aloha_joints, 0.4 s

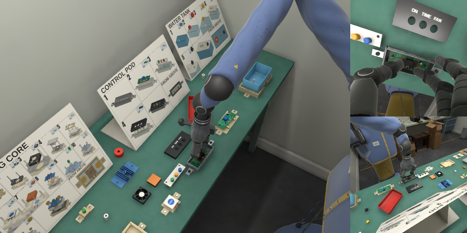R joints 131 17 -127 115 -53 26 -89, 670 -17 853, 0 0 -100, 4 -100 0, 44, tips 0 -22 177, 15 66 178, -15 22 178. Torso joints 469. Camera 488 703 1888, 24 -61 -75, -93 -37 0
[2.283, 0.295, -2.212, 2.000, -0.932, 0.453, -1.545, 0.29, 0.000, -0.022, 0.177, 0.015, 0.066, 0.178, -0.015, 0.022, 0.178, 0.469]

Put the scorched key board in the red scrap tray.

[2.266, 0.292, -2.216, 2.000, -0.928, 0.434, -1.541, 0.29, 0.000, -0.023, 0.177, 0.015, 0.065, 0.179, -0.015, 0.022, 0.178, 0.469]
